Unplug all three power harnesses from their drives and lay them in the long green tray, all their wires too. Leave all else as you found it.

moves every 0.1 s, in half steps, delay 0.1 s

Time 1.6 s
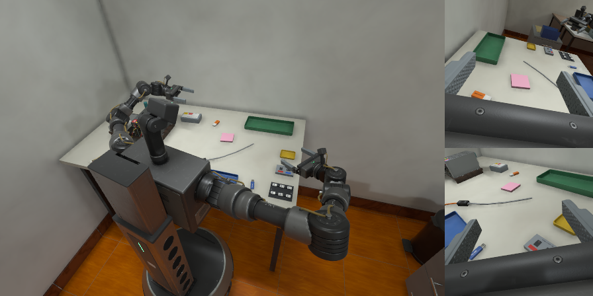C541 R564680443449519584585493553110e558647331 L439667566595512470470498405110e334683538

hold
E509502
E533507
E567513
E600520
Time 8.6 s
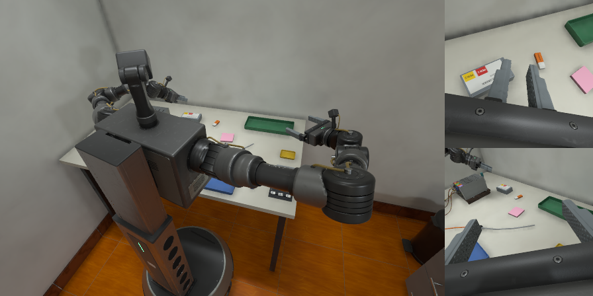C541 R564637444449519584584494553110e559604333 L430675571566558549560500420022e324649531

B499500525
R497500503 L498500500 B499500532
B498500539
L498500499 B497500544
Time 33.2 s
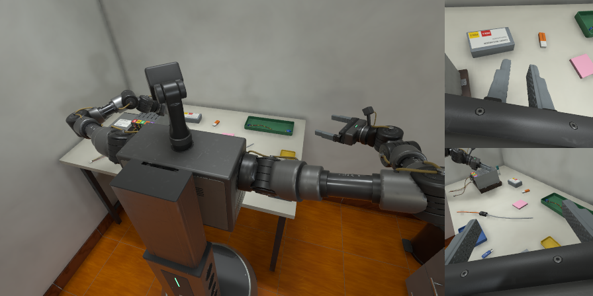C541 R584637448430519568569494572110e608604342 L409679545550557565579500438023e321644461

R501500498 B500500568
B500500562
R501500498 L503500499 B500500555
R501500498 B500500549
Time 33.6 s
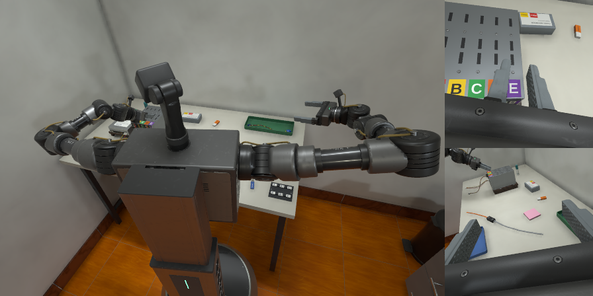C541 R568637471418519554553494584110e612604371 L377678532537557573589500455023e307644434

B500500541
R501500498 L502500501 B500500532
B500500522
R503500497 B500500513
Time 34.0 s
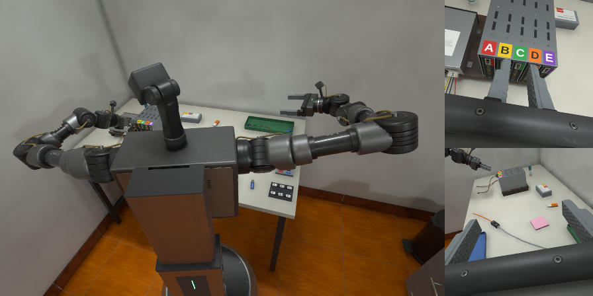C541 R556637483412519544544494590110e611604386 L361679523529557577594500465023e302644420

L504498501
hold
hold
hold
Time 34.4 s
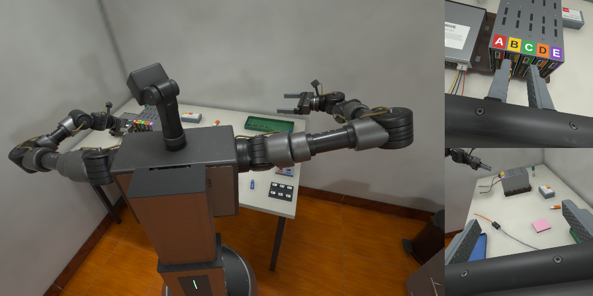C541 R555637484412519543542494590110e611604387 L359678521527557577594501466023e302644419

L499518510
L499538521500498500500
L502558533
L500564537500496500500
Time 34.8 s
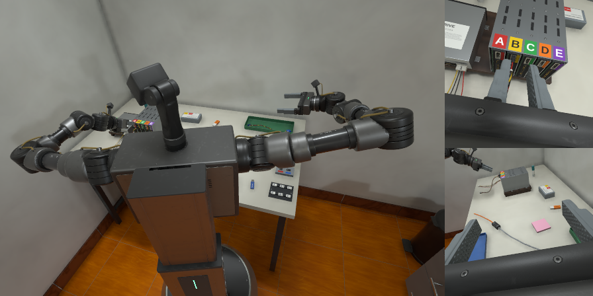C541 R555637484412519543542493590110e611604387 L359682523527557577594501467023e303646420

L502554533
L503538525
L506526520
R500500500 L503520517
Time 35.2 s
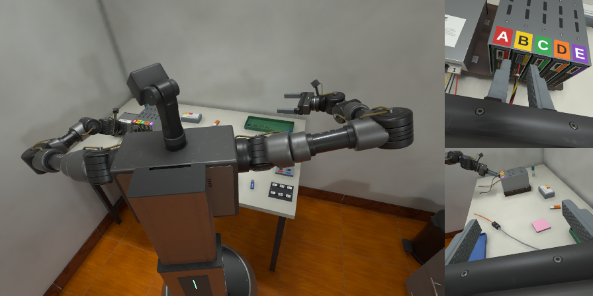C541 R555637484412519543542494590110e611604387 L359693530526557578595500468023e306652424

L502512510
hold
L500500500
L500500500500500500477
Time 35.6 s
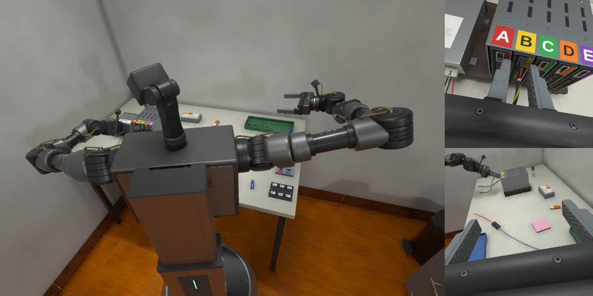C541 R555638484412519543542494590110e611604387 L360696532526557578595500468023e307654426

L500500500
hold
hold
hold
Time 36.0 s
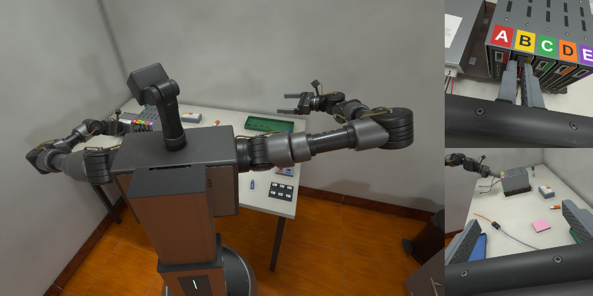C541 R555638484412519543542494590110e611604387 L360696532526557578595500468006e307654426

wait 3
L493500487
L488500475
L484498459
R496496493 L481496448
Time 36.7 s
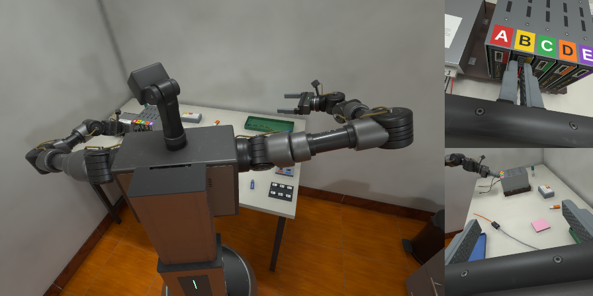C541 R556638485412520543543494590110e611604387 L360696532526556578595500468006e306654424

L480482447497498500500
L485460466
L496434490501500499500
R506504506 L503414500
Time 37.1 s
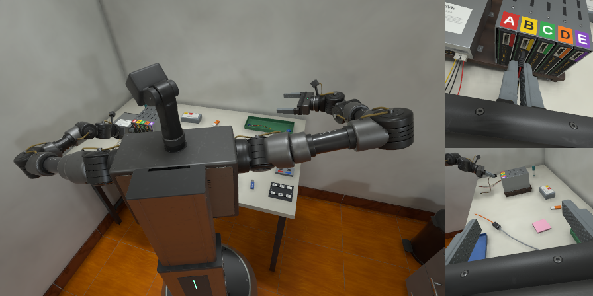C541 R554637483412519543542493590110e611604387 L356690523525557578595500469006e302649417

L501396499
L496388496501500499500
L487386502
L480392511501502499500
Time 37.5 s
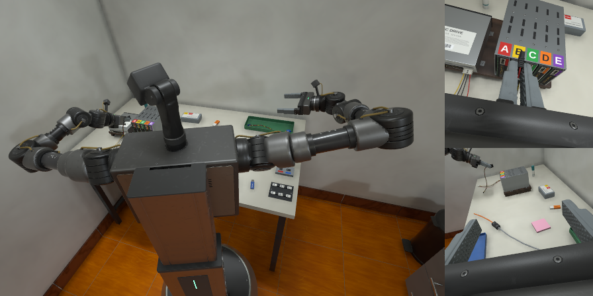C541 R555637484412519543542493590110e611604387 L356669523526556579595500469006e302641420

L472396523e503458520
L462402530503504500500
L451406536503504500500
L442414542503504500500
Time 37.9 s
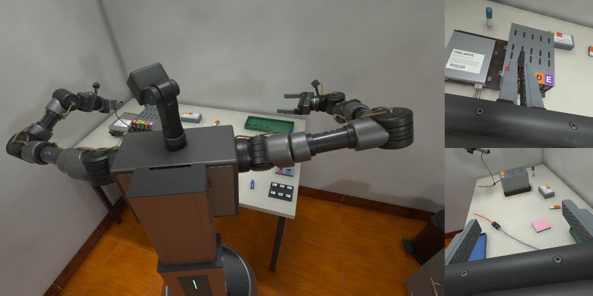C541 R555638484412519543542494590110e611604387 L350648527528555579594500467006e303633424

L440420547501504499500
R499500501 L438426551500504500500
L440428550501504501500
L444432546503504500500
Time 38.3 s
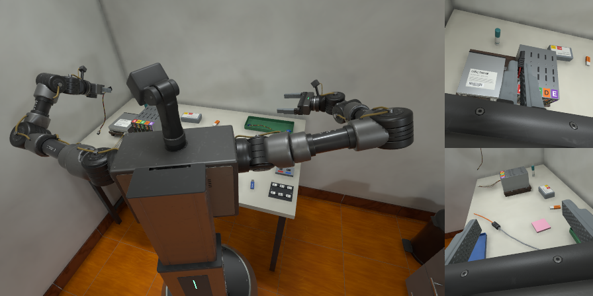C541 R555637484412519543542494590110e611604387 L337632537531554578593499463006e308625433

L454446536e524448532
L466462526501500501500e519450521
L482478513501500501500
hold
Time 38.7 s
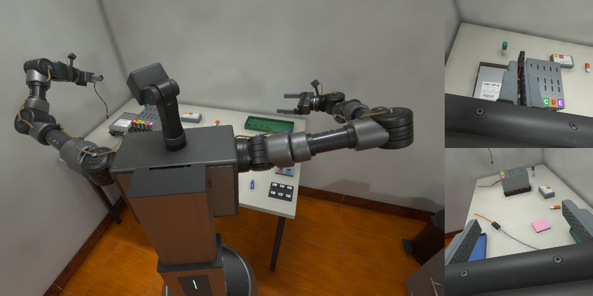C541 R555637484412519543542494590110e611604387 L329622544533553578592500462006e312617438

L499500501
hold
hold
hold
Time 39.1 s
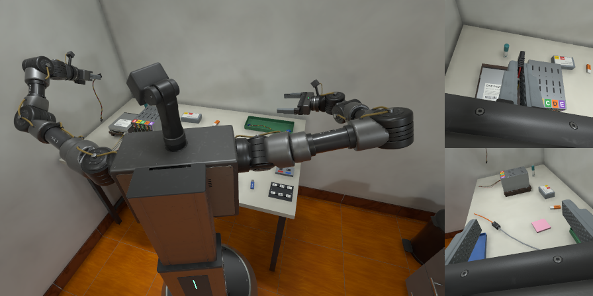C541 R555637484412519543542494590110e611604387 L328622544533553578592500461006e312617438

hold
R501500499 L501500501 B500500499
B500500493
B500500483
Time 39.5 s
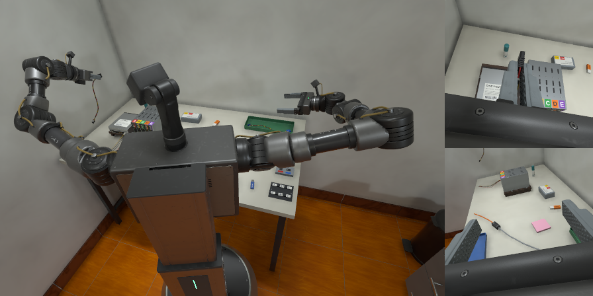C541 R555637484412519543542494590110e611604386 L329622544533553578592500461006e312617439

B500500472
R504500498 L506498500 B500500463
B500500456
B500500448
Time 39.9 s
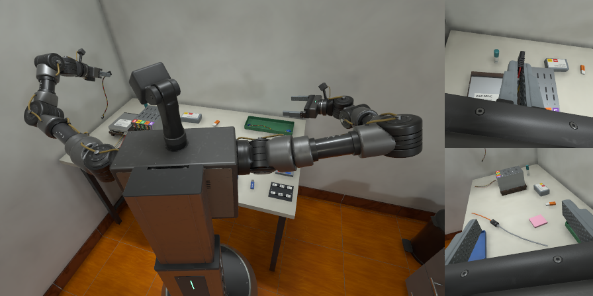C541 R565637475416519550550494586110e611604370 L345622555540553575588500453006e319617454

L502500501 B500500441
R501500498 B500500434
B500500429
B500500424
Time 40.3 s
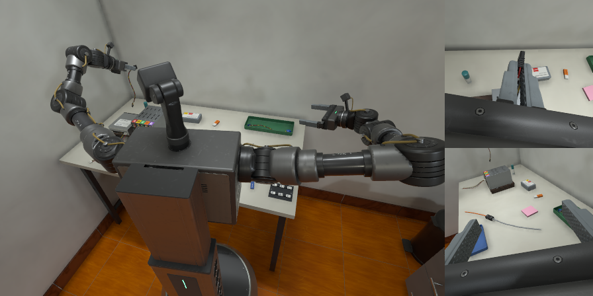C541 R581637454426520565565494576110e608604341 L379622572553553567579500438006e337617478

B500500421
L500498500 B500500419
B500500416
B500500415
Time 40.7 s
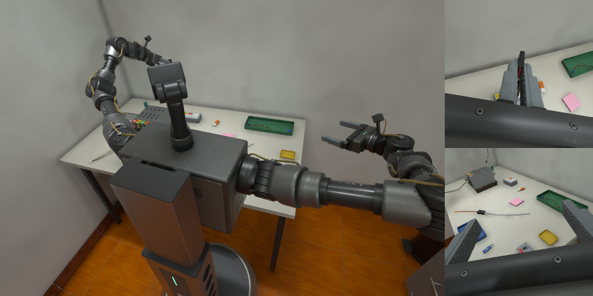C541 R596637423443519580581494559110e596604306 L427622585567553553562500422006e365616504

R500500498 L502500499 B500500416
B500500418
B500500421
B500500423
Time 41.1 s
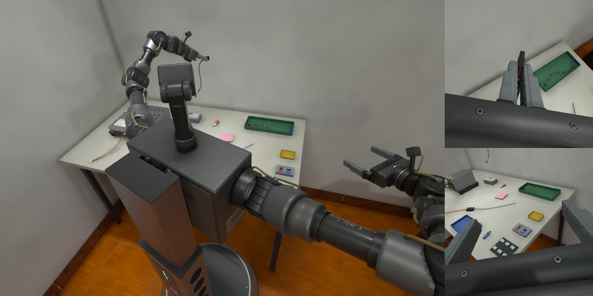C541 R604638387464519591593494537110e575604275 L480622586577553535541500409006e399617522

B500500428
L498498500 B500500434
B500500441
R498500502 L496500501 B500500447
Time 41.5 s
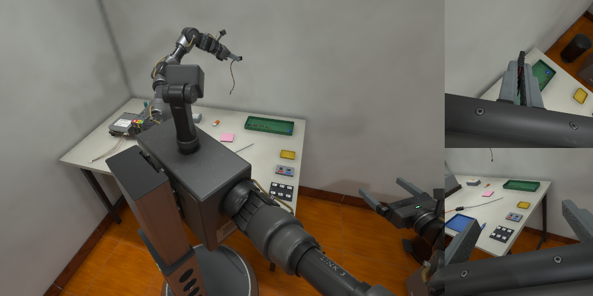C541 R603638360482519596598494520110e558604258 L518622578582553520524500403006e422616529

L496500501 B500500454
B500500463
L498500501 B500500472
R501498502 L496500501 B500500482
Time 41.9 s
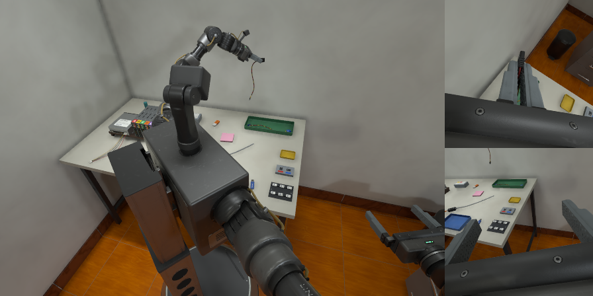C541 R600638339496519598600494505110e539604243 L547622567585553508509500400006e446617533

B500500491
R499500504 L495500504
hold
hold
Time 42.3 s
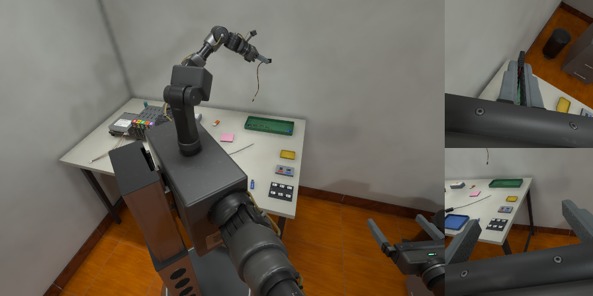C541 R599638336499519598600494503110e537604242 L551622565585553506507500400006e449617533

hold
hold
hold
hold
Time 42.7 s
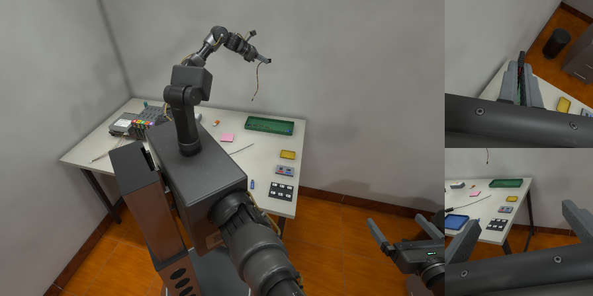C541 R599638336499519598600494503110e537604242 L551622565585553506507500400006e449617533

hold
hold
hold
hold
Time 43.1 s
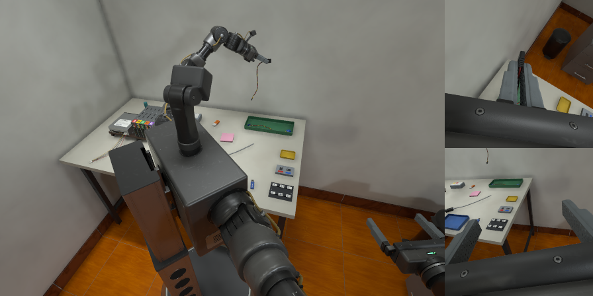C541 R599638336499519598600494503110e537604242 L551622565585553506507500400006e449617533

hold
hold
hold
hold
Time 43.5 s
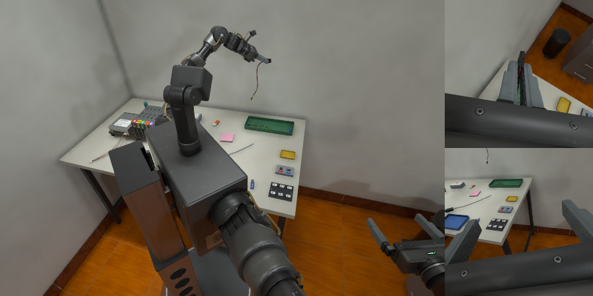C541 R599638336499519598600494503110e537604242 L551622565585553506507500400006e449617533

hold
hold
hold
hold
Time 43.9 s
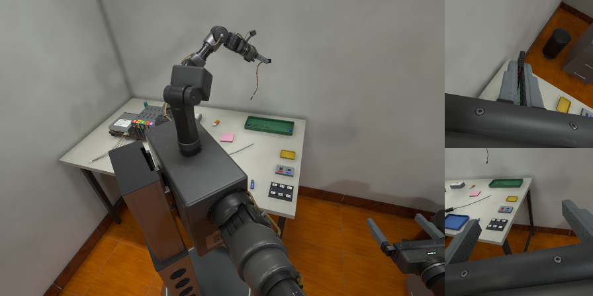C541 R599638336499519598600494503110e537604242 L551622565585553506507500400006e449617533

hold
hold
L500508500
L502520499
L502536499501500502500
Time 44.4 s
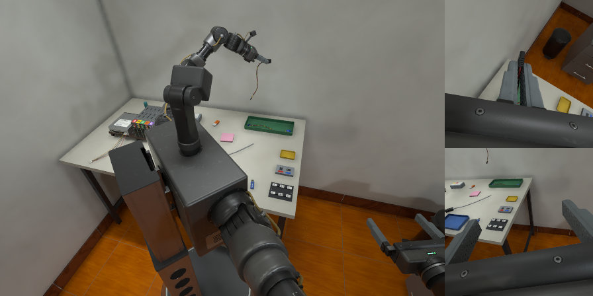C541 R599638336499519598600494503110e537604242 L551624565585553506507500400006e448618533

L504548499
L506562498499500503500
L507574496499502503500
L507588496499502504500
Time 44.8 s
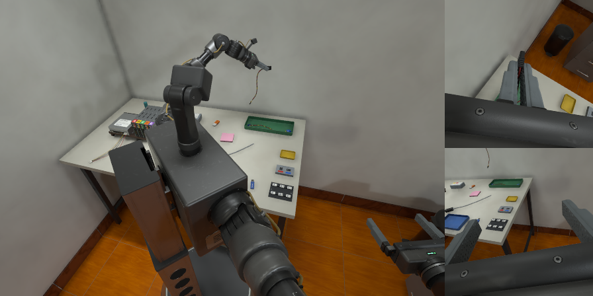C541 R599638336499519598600494503110e537604242 L552636565584554506507500400006e446624534

L509598495
L509602495501500502500
L513604494501500502500
L520598491499500504500
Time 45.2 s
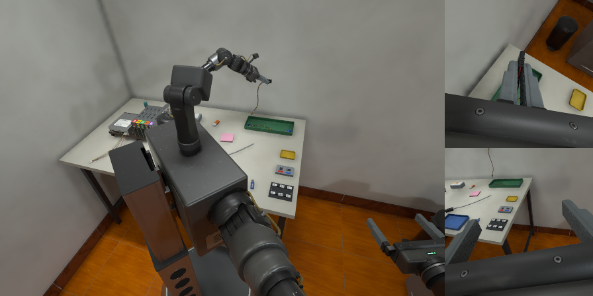C541 R599638336499519598600494503110e537604242 L554656564583556505506500400006e444634534

L530592488
L539584485499500504500
L547582482
L555578477501500504500
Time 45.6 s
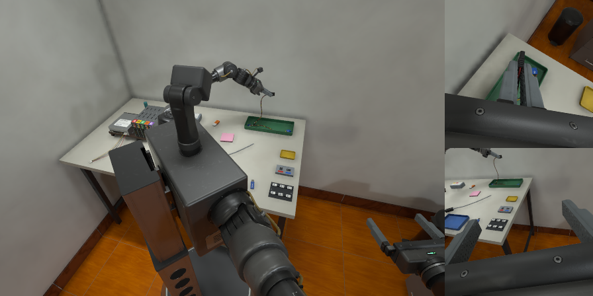C541 R599638336499519598600494503110e537604242 L562674561581559505506500400006e449642533

L561578475499500504500
L565576474500500506500
L567578473500500506500
L563580474500500506500
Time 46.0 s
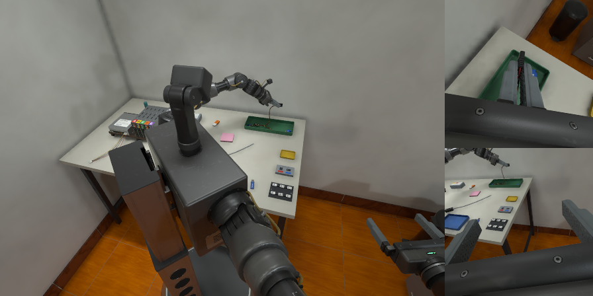C541 R599638336499519598600494503110e537604242 L573688556579561504506500400006e459647531

L554584479500500506500
L543584483500498506500
L535582486502498506500
L528574488502498506500
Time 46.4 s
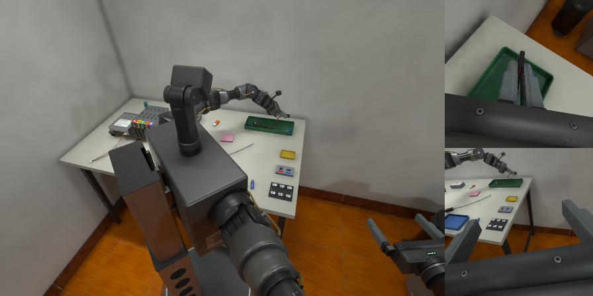C541 R599638336499519598600494503110e537604242 L584707552576565504506500400006e475655525

L520566491500500506500
L513550495
L508538497501500502500
L504526499501500502500
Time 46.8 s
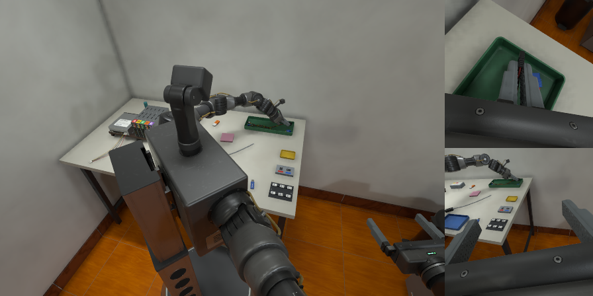C541 R599638336499519598600494503110e537604242 L588718550574567504506500400006e482658520

L502518499
L500508500
L499504498
hold
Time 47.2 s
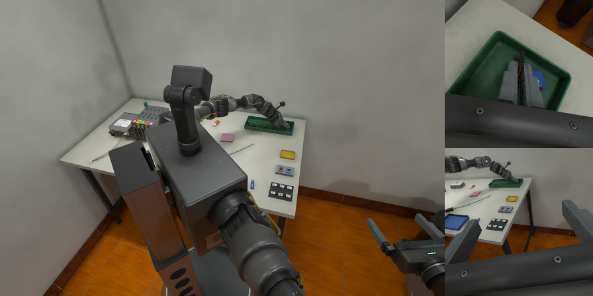C541 R599638336499519598600494503110e537604242 L588721550573568504506500400006e483659519

hold
hold
hold
L502500499
hold
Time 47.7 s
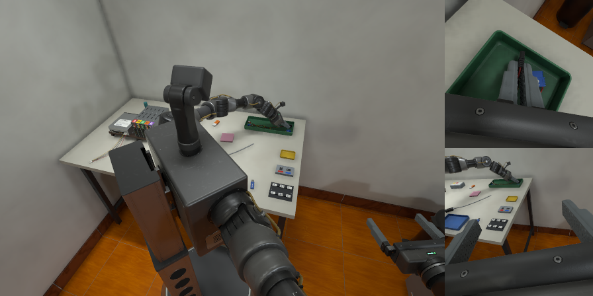C541 R599638336499519598600494503110e537604242 L588721550573568504506500400006e483659519

hold
L500498500
hold
hold
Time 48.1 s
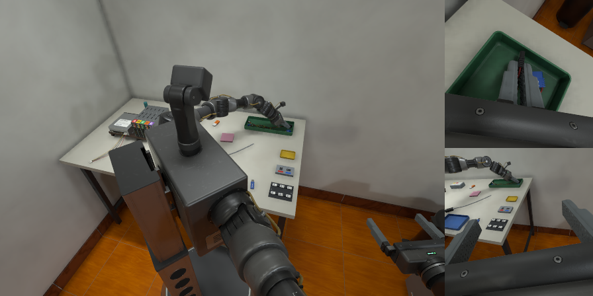C541 R599638336499519598600494503110e537604242 L588721550573568504506500400006e483659519

hold
L500500500500500500514
hold
hold
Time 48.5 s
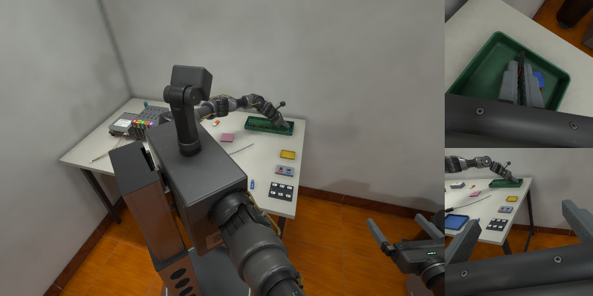C541 R599638336499519598600494503110e537604242 L588720550573568504506500400006e483659519

hold
hold
hold
L498492501
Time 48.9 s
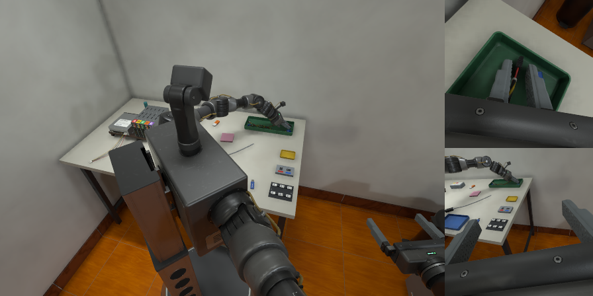C541 R599638336499519598600494503110e537604242 L588720550573568504506500400020e483659519

L492472501
L485450501
L475434500499500498500
L460426501499498496505
